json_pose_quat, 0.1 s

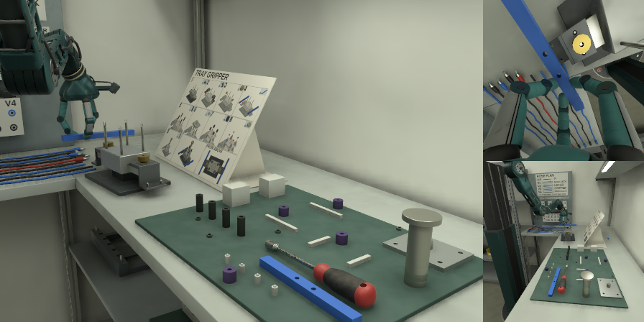R 320 456 108, 0 -1 -100, -80 -60 0, 22, tips 0 -17 150, 18 10 151, -17 10 151. Base. Camera -10 -811 361, 53 81 -26, 83 -55 0
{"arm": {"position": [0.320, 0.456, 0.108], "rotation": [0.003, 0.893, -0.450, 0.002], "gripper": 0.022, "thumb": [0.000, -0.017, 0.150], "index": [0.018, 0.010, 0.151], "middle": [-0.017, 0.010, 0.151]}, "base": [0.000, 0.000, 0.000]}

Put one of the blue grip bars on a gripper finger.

{"arm": {"position": [0.320, 0.454, 0.078], "rotation": [-0.002, 0.892, -0.451, 0.002], "gripper": 0.007, "thumb": [0.001, -0.010, 0.147], "index": [0.006, -0.005, 0.142], "middle": [-0.011, 0.013, 0.150]}}
